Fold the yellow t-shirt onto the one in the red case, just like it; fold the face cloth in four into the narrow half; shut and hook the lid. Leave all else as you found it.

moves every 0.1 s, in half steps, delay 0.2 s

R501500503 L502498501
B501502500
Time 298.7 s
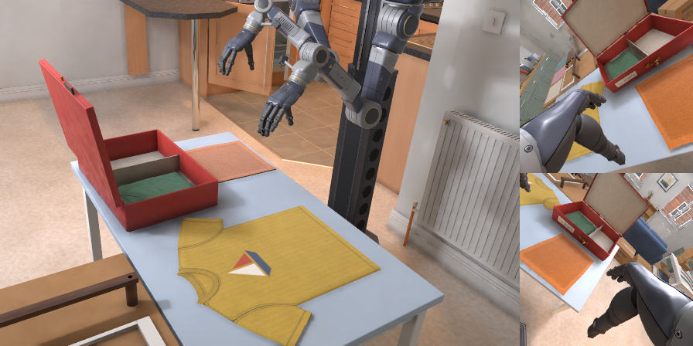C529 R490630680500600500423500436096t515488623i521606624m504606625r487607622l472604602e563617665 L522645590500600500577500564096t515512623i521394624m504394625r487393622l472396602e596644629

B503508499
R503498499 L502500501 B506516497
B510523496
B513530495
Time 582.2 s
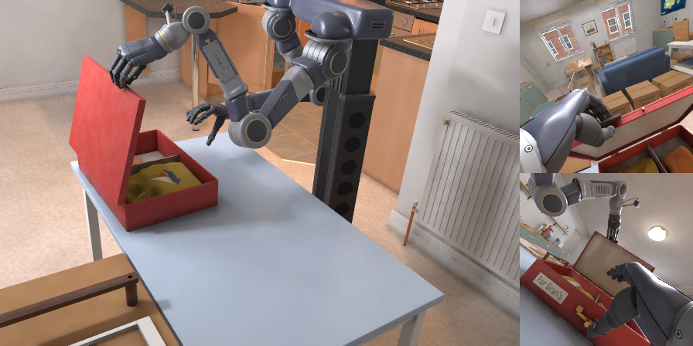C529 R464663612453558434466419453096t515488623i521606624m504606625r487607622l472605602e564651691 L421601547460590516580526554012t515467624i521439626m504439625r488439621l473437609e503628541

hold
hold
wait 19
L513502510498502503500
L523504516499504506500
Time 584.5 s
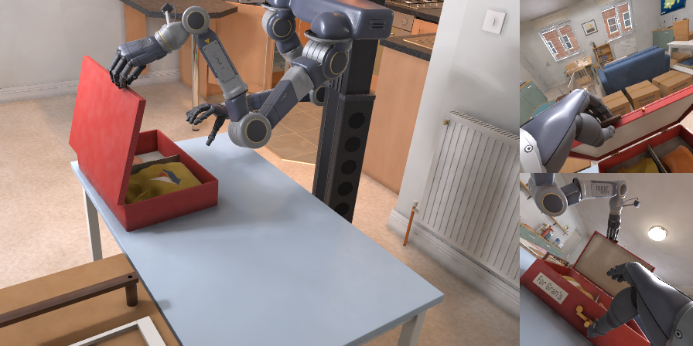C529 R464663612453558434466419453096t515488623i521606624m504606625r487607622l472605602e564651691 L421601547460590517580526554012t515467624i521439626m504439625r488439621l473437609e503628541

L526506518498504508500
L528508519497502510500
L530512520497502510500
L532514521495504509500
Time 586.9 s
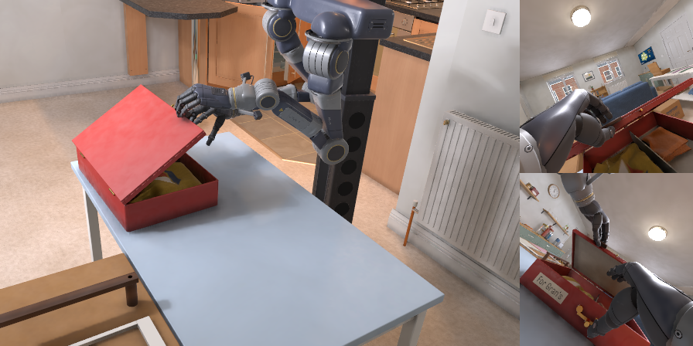C529 R464663612453558434466419453096t515488623i521606624m504606625r487607622l472605602e564651691 L457632572428569509569567527013t515467624i521439626m504439625r488439621l473437609e571659601

L514532511492504505500
L514530508495504504500
L512528507495504504500
L510522506493504503500t500499501
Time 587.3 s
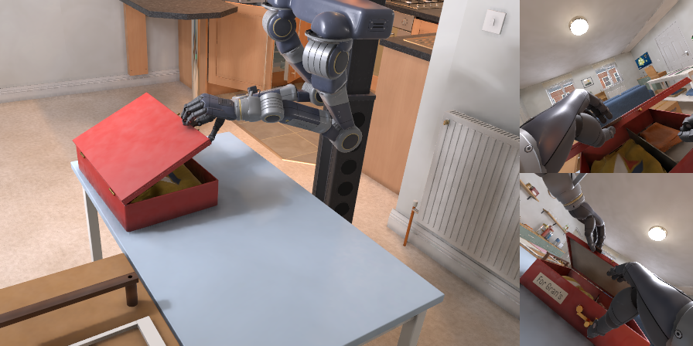C529 R464663612453558434466419453096t515488623i521606624m504606625r487607622l472605602e564651691 L460640575425566508566572521013t515468624i521439626m504439625r488439621l473437609e580654606

L507514504
hold
hold
Lt500499499
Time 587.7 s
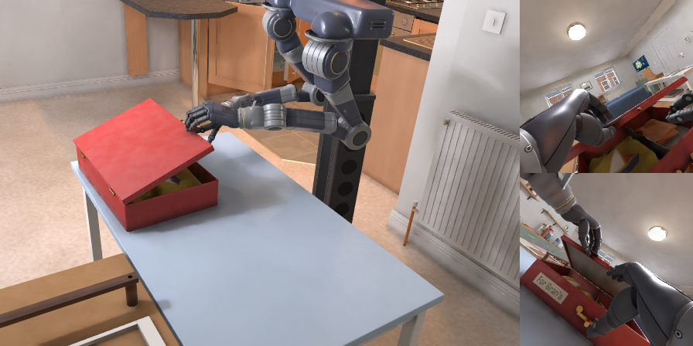C529 R464663612453558434466419453096t515488623i521606624m504606625r487607622l472605602e564651691 L462644575424565508565574518014t515468625i521439626m504439625r488439621l473437609e584652605

Lt499499499
hold
L500498500
L498498499t500498499
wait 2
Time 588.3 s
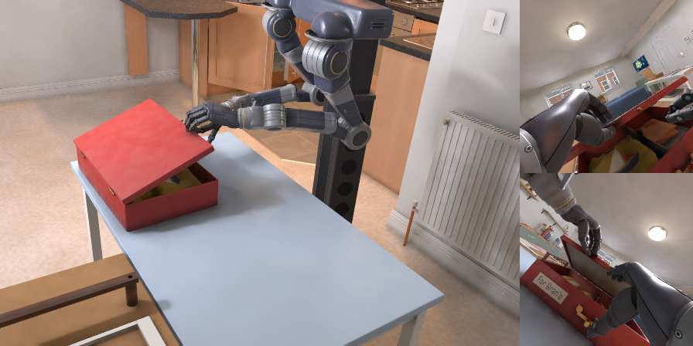C529 R464663612453558434466419453096t515488623i521606624m504606625r487607622l472605602e564651691 L461643575425565508565574518014t515468624i521439626m504439625r488439621l473437609e584652605

hold
hold
hold
hold
hold
Lt500497500
hold
hold
hold
Lt499498499
hold
hold
hold
hold
hold
Lt500499500
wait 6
L503504502499500502500
L505510503498500503500
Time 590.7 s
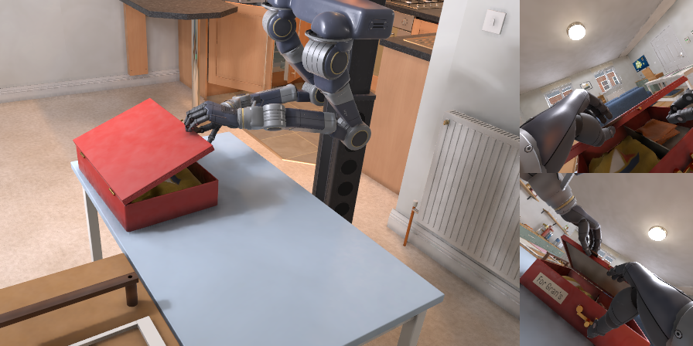C529 R464663612453558434466419453096t515488623i521606624m504606625r487607622l472605602e564651691 L461643575425565508565574518013t515467624i521439626m504439625r488439621l473437609e584652605

L507516504498502503500
L509520505496504502500
L508522507495504504500
L508526507495502504500
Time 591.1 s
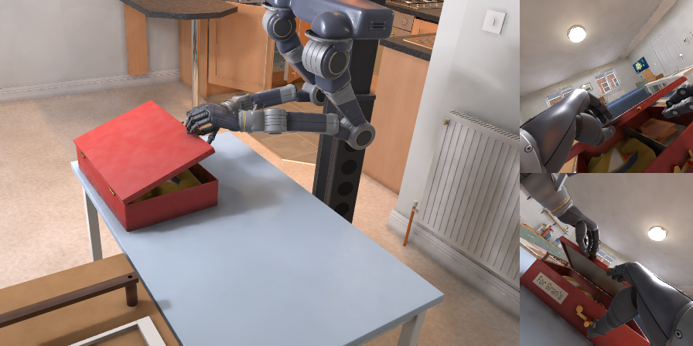C529 R464663612453558434466419453096t515488623i521606624m504606625r487607622l472605602e564651691 L462647576423564507564575515012t515467624i521439626m504439625r488439621l473437609e588651603

L509528505493502503500
L509528505493504503500e517492482
L507528504493504503500t500499500
L506528506493502503500t500500499
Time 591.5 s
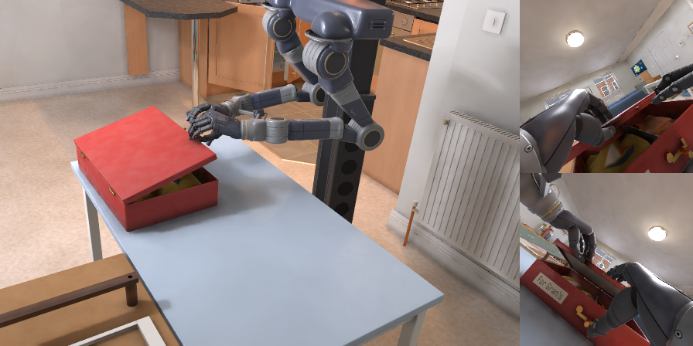C529 R464663612453558434466419453096t515488623i521606624m504606625r487607622l472605602e564651691 L464653577421562507562578510012t515467624i521439626m504439625r488439621l473437609e593649598

L506528506494502506500t500501500
L505526503494504506500
L505524503493504503500
L502522504495502501500t500499500
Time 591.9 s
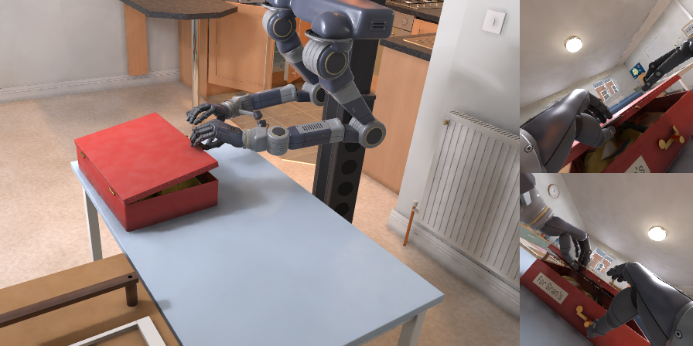C529 R464663612453558434466419453096t515488623i521606624m504606625r487607622l472605602e564651691 L465660578419559505559581505014t515468624i521439626m504439625r488439621l473437609e593648601

L502520504496502502500
L503516502495502504500t500498500
L502516501
L502514501497502501500
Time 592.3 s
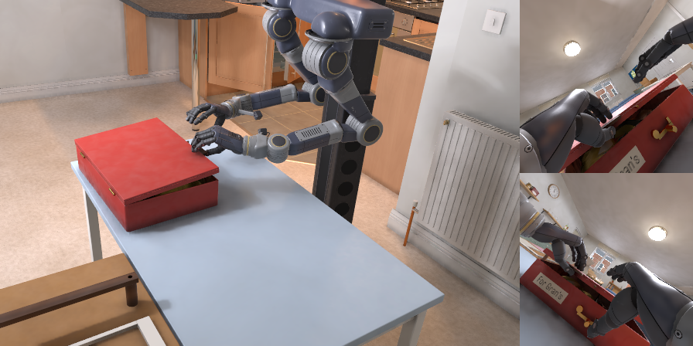C529 R464663612453558434466419453096t515488623i521606624m504606625r487607622l472605602e564651691 L466664579418557504557582501013t515468625i521439626m504439625r488439621l473437609e592648605

L502510501497502501500
L502510501497500501500
L502510501497500501500
L502508501
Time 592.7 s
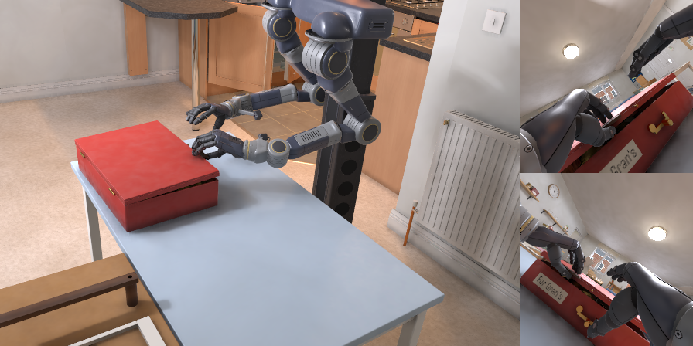C529 R464663612453558434466419453096t515488623i521606624m504606625r487607622l472605602e564651691 L466667579418557504557582499013t515467625i521439626m504439625r488439621l473437609e591648606

L500504500499502502500
L500504500
L502504501499500502500
L502504501
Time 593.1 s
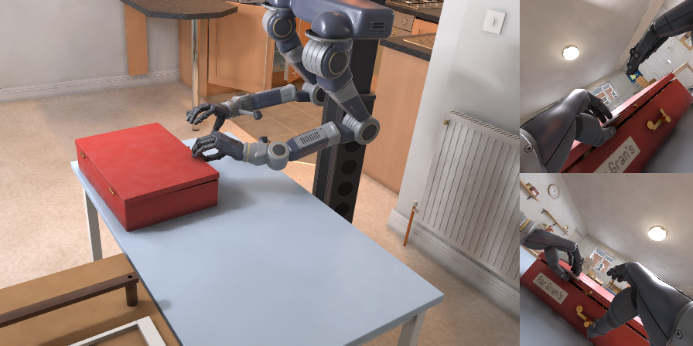C529 R464663612453558434466419453096t515488623i521606624m504606625r487607622l472605602e564651691 L466668579417556504556583498013t515467625i521439626m504439625r488439621l473437609e590648606

L499504502
L499504502t499499499
hold
L500502500
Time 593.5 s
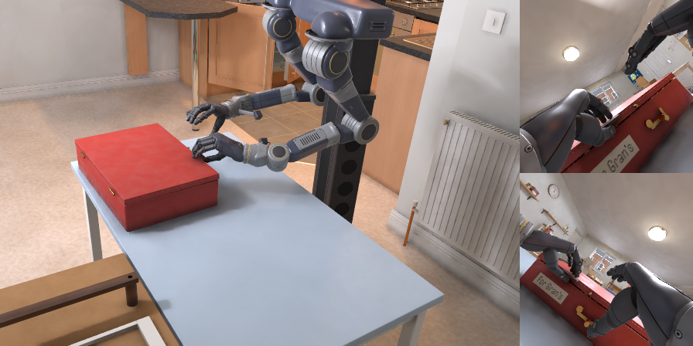C529 R464663612453558434466418453096t515488623i521606624m504606625r487607622l472605602e564651691 L466668579417556503556583498012t515466624i521439626m504439625r488439621l473437609e590648607

L500500500497500501500t500501500
hold
L502500501500500500500t500501501i500501500
Lt500501501
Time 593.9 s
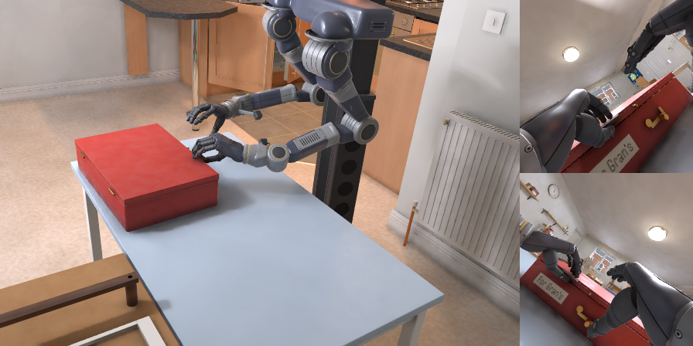C529 R464663612453558434466419453096t515488623i521606624m504606625r487607622l472605602e564651691 L466669579417555503555583497011t515466624i521439625m504439625r488439621l473437609e589648607

Lt500502501i500501499
hold
hold
Lt500503501
Li500501500
Lt500504501
hold
Li500501500
hold
Lt500505501
Li500501500
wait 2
Lt500506501
L501502498
hold
Lt500506501
hold
Lt500507501
Lt500499500i500499500
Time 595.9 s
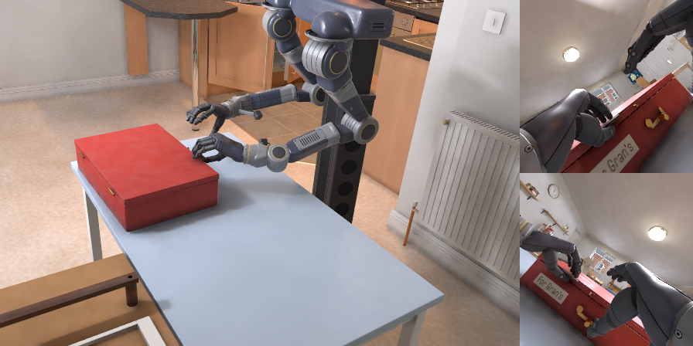C529 R464663612453558434466418453096t515488623i521606624m504606625r487607622l472605602e564651691 L466669579417555503555583497014t515469625i521440625m504439625r488439621l473437609e589648607

Lt500496500
R498502499 Lt500500499i500495500m500495500r500495500l500495500
R492514493499500502500
R487524490496500502500 L500500500m500496500
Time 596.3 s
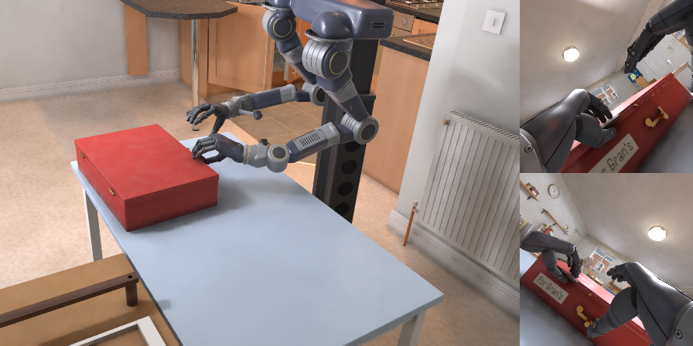C529 R464664612453558433466418453096t515488623i521606624m504606625r487607622l472605602e564651691 L466669579417556503556583497018t515470625i521437625m504437625r488437621l473434609e589648607

R486526489495500504500 L500502500t500501500
R487524487495500504500
R487520487496500502500 L502502501
R487520487496498502500 L502502501
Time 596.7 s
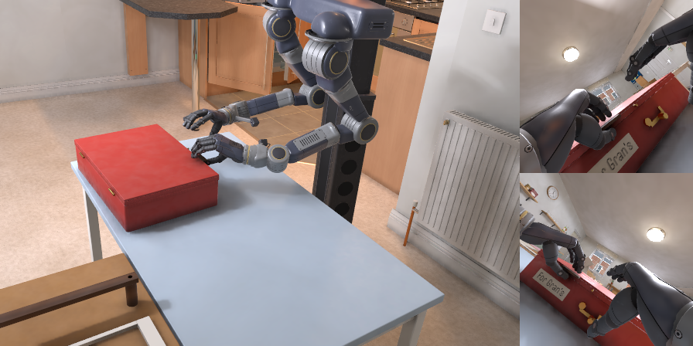C529 R461669609451555432468416455096t515488623i521606624m504606625r487607622l472605602e561653688 L466669579417556503555583497022t515472624i521435625m504434625r488434621l473432609e589648607

R486518489496498502500 L502502501
R487516490496500502500 L500502500
R488514488 L500502500
R488512486499500502500 L500502500
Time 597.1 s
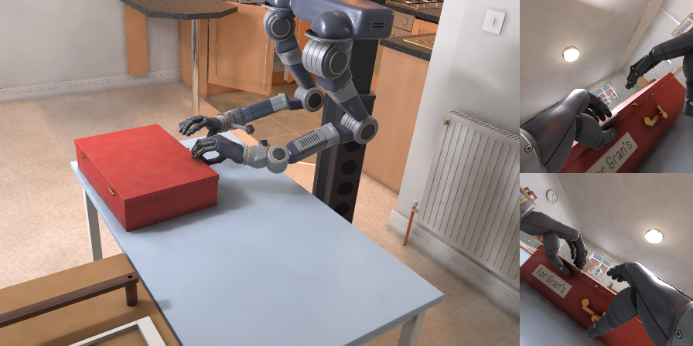C529 R457673607451552430470414458096t515488623i521606624m504606625r487607622l472605602e556656686 L466670579417556503555583497022t515472624i521435625m504434625r488434621l473432609e589648608

R487510487499500502500
R487510487 L502502501
R488508488499500502500
R489504487 L500504500
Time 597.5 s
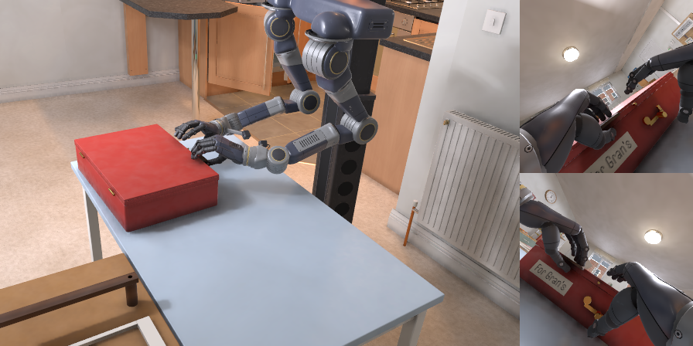C529 R454676604450551430471414458096t515488623i521606624m504606625r487607622l472605602e552658685 L466670579417555503555583497022t515472624i521434625m504434625r488434621l473432609e589648608

R490502489 L500504500i500501500m500501500
R490500489
R490500489 L500504500
R492500490 Li500502500m500502500
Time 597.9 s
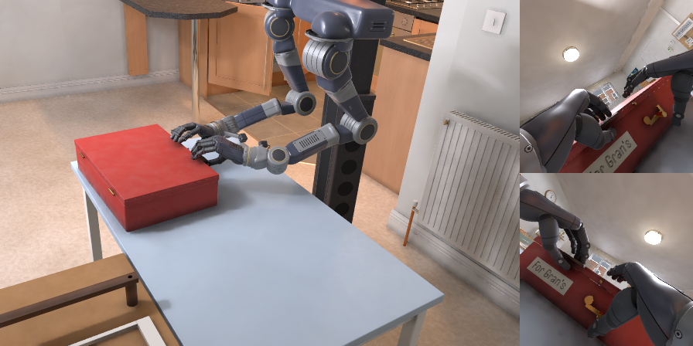C529 R451676601450550429471414459096t515488623i521606624m504606625r487607622l472605602e548659685 L466670579417555503555583497023t515472624i521434626m504433626r488434621l473432609e589648608

R492500490
R491500492
R491500492 Li500502499m500503499
R492500493
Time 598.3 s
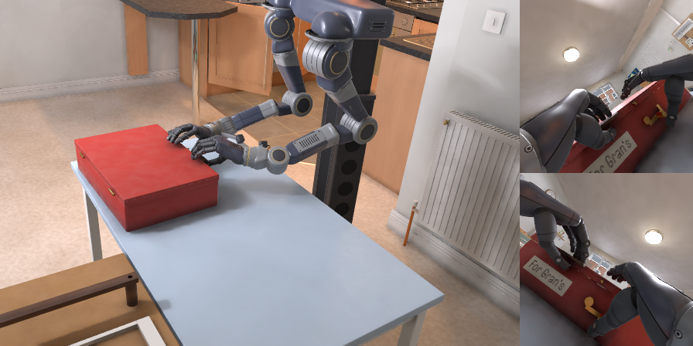C529 R450676599450550429471414459096t515488623i521606624m504606625r487607622l472605602e545660685 L466670579417555503555583497023t515472624i521434626m504434626r488434621l473432609e589648608

Li500502499
R498498499
hold
Rt499502501 Li500503500
Rt499503501 Lm500503499
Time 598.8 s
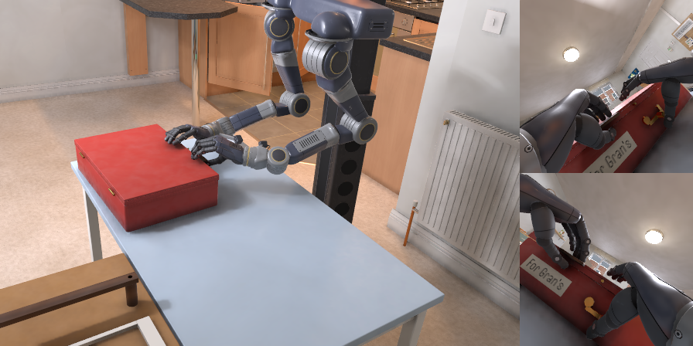C529 R449676598450550429471414459096t516485622i521606624m504606625r487607622l472605602e544661685 L466670579417555503555583497022t515472624i521434625m504434625r488434621l473432609e589648608

Rt499504501
Rt498505501 Li499503499m501504499
R499496502497500501500t498505501
R497492505493500503500
R498492508t498504501 Lm500504499
R499490506496500502500t498505501
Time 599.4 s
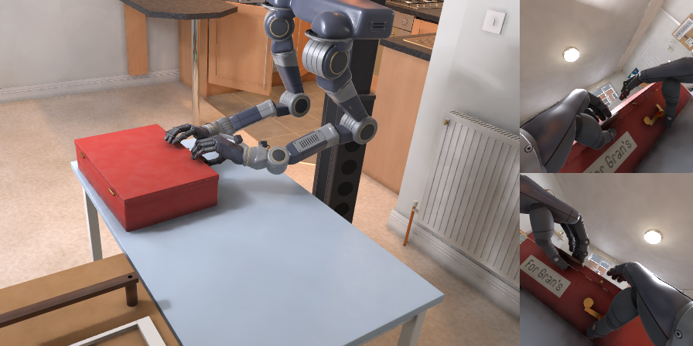C529 R448676598450548428472412461096t516487622i521606624m504606625r487607622l472605602e544661684 L466670579417555503555584497022t515472624i520435625m505434625r488434621l473432609e589648608

R499490506495500504500
R499490506495500504500
R500490504496500502500t498504501 Li501502500
R500488504496500502500t498504501
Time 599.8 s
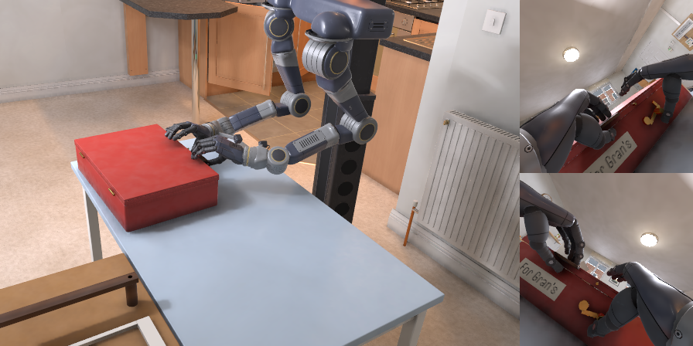C529 R448674600448545427474411464096t516489623i521606624m504606625r487607622l472605602e544661684 L466670579417555503555584497022t515472624i520435625m504434625r488434621l473432609e589648608

R500488504495500504500
R500490504495500504500t499503500
R501490503495500504500
R502490504496500502500
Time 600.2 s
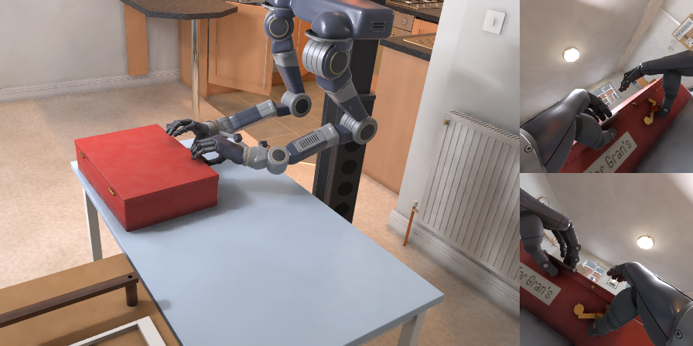C529 R448671601447540425476408467096t514490623i521606624m504606625r487607622l472605602e545660684 L466670579417555503555584497022t515472624i521435626m504434625r488434621l473432609e589648608

R503490502496500502500t500502500 Li500502499
R503488502495500504500t500502501 Lm499504499
R503488502495500504500
R503488502496500502500t501502501 Li499502499
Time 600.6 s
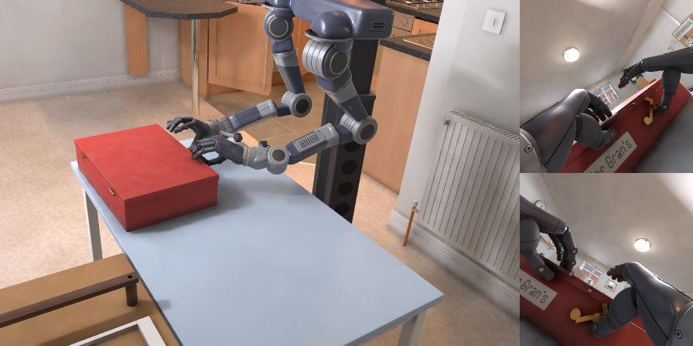C529 R448668601446536424479407471096t514490623i521606624m504606625r487607622l472605602e545660683 L466670579417555503555584497022t515472624i521435625m504434625r488434621l473432609e589648608

R504488500496500502500
R504490500495500504500
R504490500495500504500t502502500 Li500502500m501504499
R504490500495500501500
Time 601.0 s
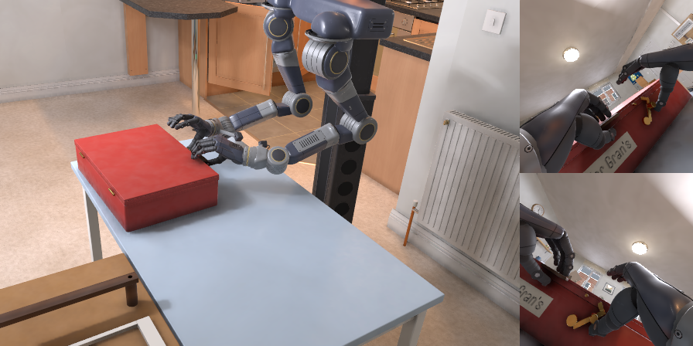C529 R449666602445532423481405474096t514491623i521606624m504606625r487607622l472605602e546660683 L466670579417555503555584497022t515472624i520435625m503434625r488434621l473432609e589648608

R505490499495498501500
R507490497495500504500t502501500
R505490496 Li500502500m500505499
R505490496t503501500
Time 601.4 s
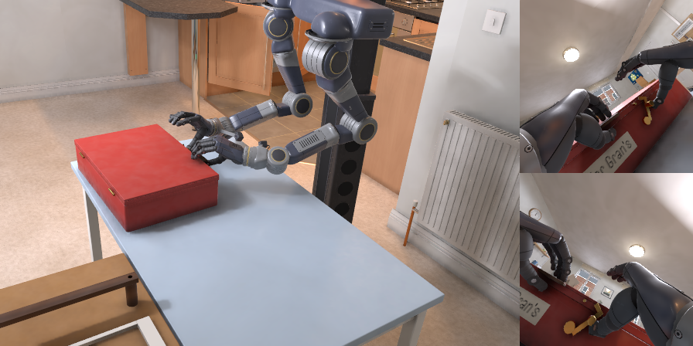C529 R450664601444528422484404477096t514491623i521606624m504606625r487607622l472605602e546660683 L466670579417555503555584497022t515472624i521435625m504434625r488434621l473432609e589648608

R505490496
R506490494
R506492494t503501501
R506494494 Lm501504498
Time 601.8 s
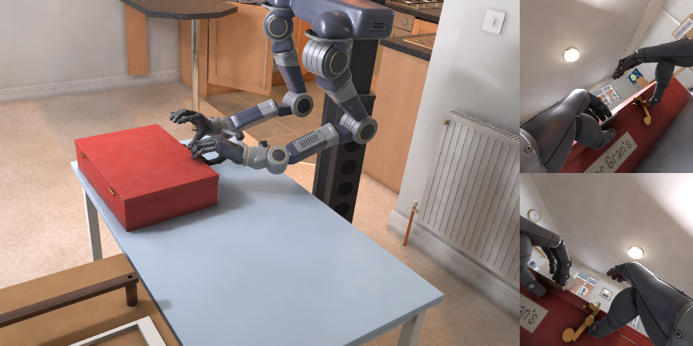C529 R450662600444528422484404477096t515491622i521606624m504606625r487607622l472605602e547660683 L466670579416555503555584497022t515472624i521435625m504435626r488434621l473432609e589648608

R505494496
R505494496
hold
R502498497
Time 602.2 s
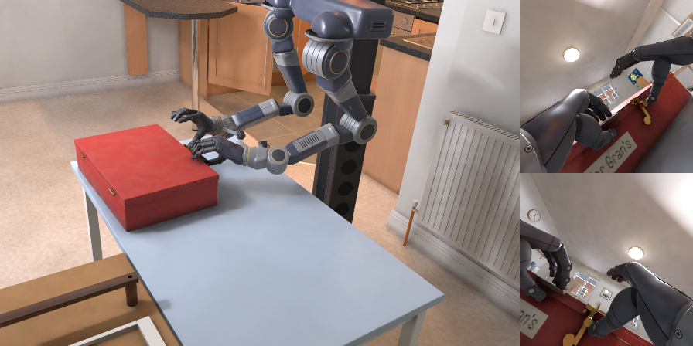C529 R451661599444528422484404477096t515490623i521606624m504606625r487607622l472605602e547660683 L466670579417555503555584497022t515472624i521435626m505434625r488434621l473432609e589648608

hold
Lm500505499
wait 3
Li501501499m499504498
hold
hold
Li500501500
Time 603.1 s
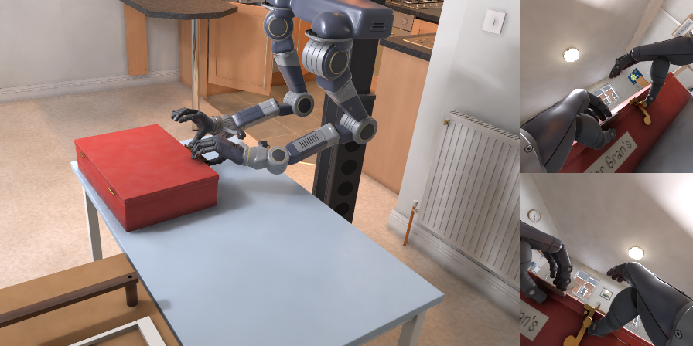C529 R451661599444528422484404477096t516490623i521606624m504606625r487607622l472605602e547660683 L466670579416555503555584497022t515472624i521435625m504435625r488434621l473432609e589648608

hold
Lm501505499
Li499502500
hold
hold
hold
hold
Li500501500
hold
hold
Lm500505499
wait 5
R501498498500498500500t502501500
R502498497
R504498498
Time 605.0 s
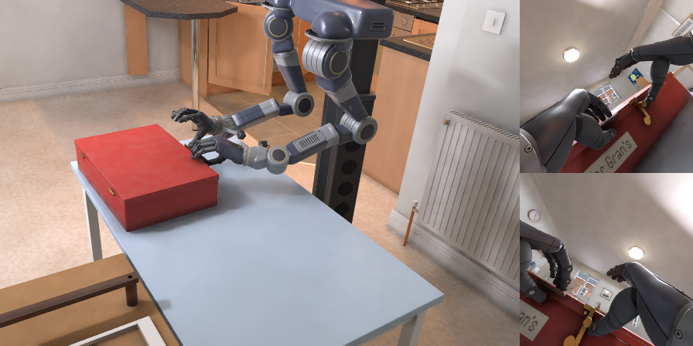C529 R451661599445528422484404477096t516490623i521606624m504606625r487607622l472605602e547660683 L466670579416555503555584497022t515472624i521435626m504435625r488434621l473432609e589648608

R504496498
R503496495
hold
R504496498t504502501 Li500501499
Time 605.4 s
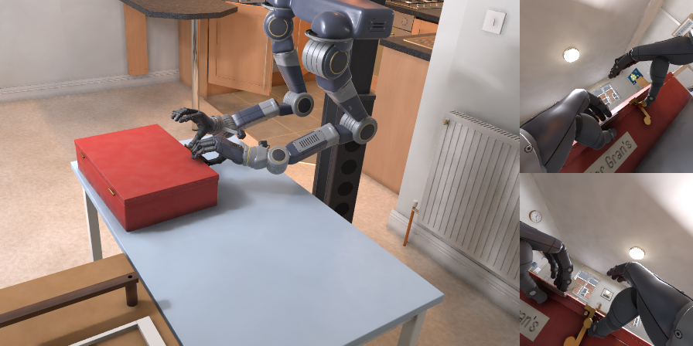C529 R452660599445529422484404476096t514490622i521606624m504606625r487607622l472605602e547660683 L466670579416555503555584497022t515472624i521435626m504435625r488434621l473432609e589648608

Lm501504498
hold
Rt505503501
Lm500504499
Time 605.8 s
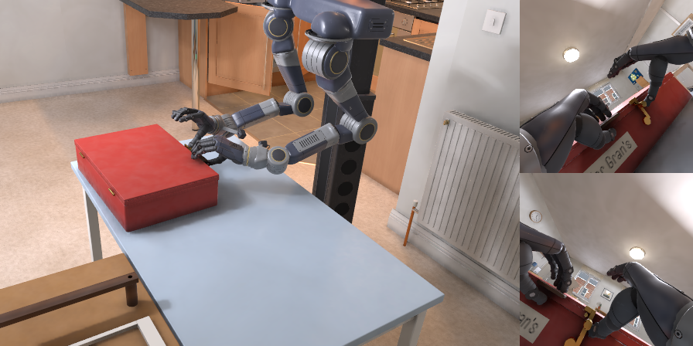C529 R452660599445529422484404476096t514489622i521606624m504606625r487607622l472605602e547660683 L466670579417555503555584497022t515472624i521435625m504434625r488434621l473432609e589648608

Rt506503501
Rt506504501
Rt506503501 Li500502500
hold
Rt506503501
hold
Rt507503501 Li500501500
hold
hold
R505498496
Li499502500
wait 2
Rt508503500 Lm500505500
hold
Li500501500
Rt509503501 Li501501500m500504499
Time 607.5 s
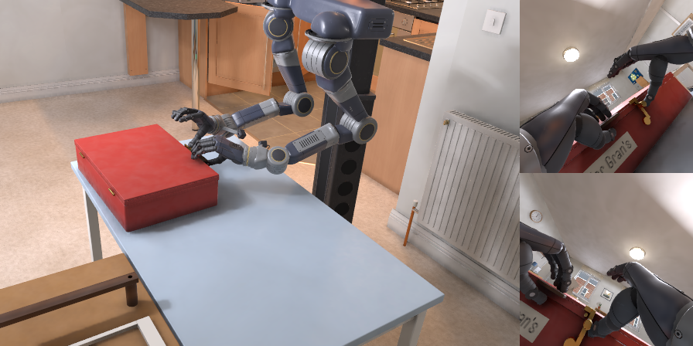C529 R452660599445529422484404476096t514489622i521606624m504606625r487607622l472605602e547660683 L466670579416555503555584497022t515472624i520435626m504435626r488434621l473432609e589648608

Rt510503501
Rt509503501
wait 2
Rt508504501 Li500501499m500503498
hold
R504498498 L502506501t500507500i500493499m500496499r500493500l500493500
R503500502t507503501 L503502502t500515500i500483499m500488499r500488500l500487500
R503502507 L505498503t500523500i499474499m501479500r500482501l500481500
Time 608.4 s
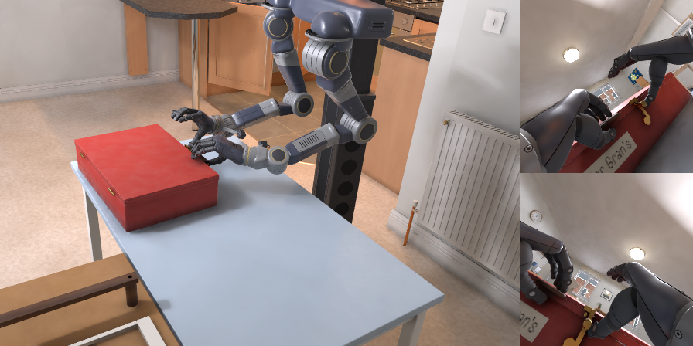C529 R451660599445529422484404476096t515489622i521606624m504606625r487607622l472605602e547660683 L466670579417555503555584497022t515472624i521435625m504435625r488434621l473432609e589648608

R506502510t505503501 L507494504t500526500i500472500m501474501r500477501l500480497
R508500514t503502500 L511494504t500526499i500475500m500473501r500476500l500482495
R512498519t502502500 L518494506t500519498m500480500r500478499l500485494
R515496523t500501500 L524496507m500488499r500487499l499489495e518484508
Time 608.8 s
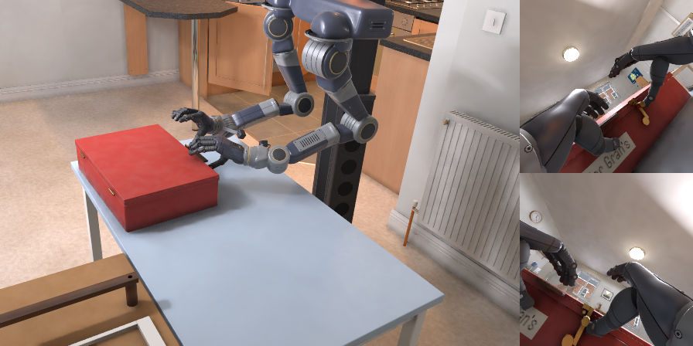C529 R452661600445528421484404477096t519491623i521606624m504606625r487607622l472605602e549659683 L467670580417556503556583497076t515498625i521404625m505410626r487410623l473409608e590647609

R517494526t497498501 L533498508e523478512
R521494527t495497500 L537496508e525474513
R522492529t496497500 L539496505e527474509
R519492527501500498500t497498499 L537496504
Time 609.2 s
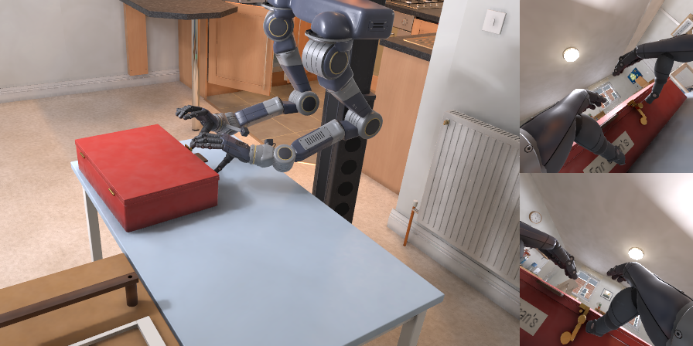C529 R455660605445528421484404477096t519490624i521606624m504606625r487607622l472605602e555657683 L473669581417556503556583497096t515512623i521394624m504394625r487393622l472396602e595642611

R515490525506498494500 L533494503
R511486525509498493500 L530490501e523478500
R510484527509498493500 L529484499
R511484525510498492500 L529480499
